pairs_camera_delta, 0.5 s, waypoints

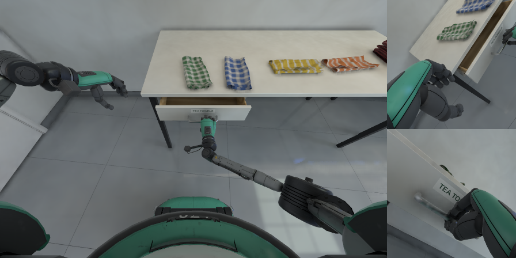R 56 -46 727, 0 -33 94, -1 -94 -33, 0, tips 15 40 123, 19 49 124, 5 47 123, -13 49 121, -28 55 110. L -275 -104 464, 4 47 88, -48 78 -39, 50, tips 15 -15 124, 21 -79 125, 4 -80 125, -13 -80 121, -27 -82 109. Base. Head 0 49. Camera 1263, 0 -54 -84

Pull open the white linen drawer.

R: position x=+0 y=+92 z=-60 rotation rx=-0.1 ry=+0.0 rz=+0.4 thumb thumb_x=+4 thumb_y=+31 thumb_z=-16 index index_x=+0 index_y=-15 index_z=-7 middle middle_x=+0 middle_y=-3 middle_z=-2 ring ring_x=+1 ring_y=-4 ring_z=-2 little little_x=+2 little_y=-5 little_z=-2 | L: position x=+0 y=+1 z=-3 rotation rx=+0.2 ry=+0.0 rz=+0.0 grip=+1 thumb thumb_x=+0 thumb_y=+0 thumb_z=+0 index index_x=+0 index_y=+0 index_z=+0 middle middle_x=+0 middle_y=+0 middle_z=+0 ring ring_x=+0 ring_y=+0 ring_z=+0 little little_x=+0 little_y=+0 little_z=+0 | base forward=+0 left=+0 turn_left=+0.0
